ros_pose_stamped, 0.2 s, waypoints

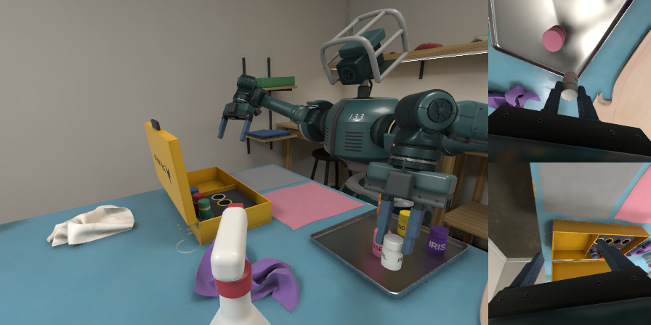R 466 -185 167, 46 21 -86, -43 90 0, 100. L 436 438 84, 26 8 -96, -27 96 0, 28. Base. Camera 792 668 338, -38 -88 -29, -91 41 -6
right_pose: {position: {x: 0.4661, y: -0.1850, z: 0.1667}, orientation: {x: -0.212, y: 0.942, z: 0.056, w: 0.254}}
right_gripper: {position: 0.0999}
left_pose: {position: {x: 0.4355, y: 0.4384, z: 0.0840}, orientation: {x: -0.135, y: 0.981, z: 0.021, w: 0.136}}
left_gripper: {position: 0.0280}
base: {forward: 0.0000, left: 0.0000, turn_left: 0.000}

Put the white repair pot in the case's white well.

right_pose: {position: {x: 0.4661, y: -0.1850, z: 0.1668}, orientation: {x: -0.212, y: 0.942, z: 0.056, w: 0.254}}
left_pose: {position: {x: 0.4393, y: 0.4268, z: 0.1151}, orientation: {x: -0.135, y: 0.981, z: 0.020, w: 0.136}}
left_gripper: {position: 0.0224}
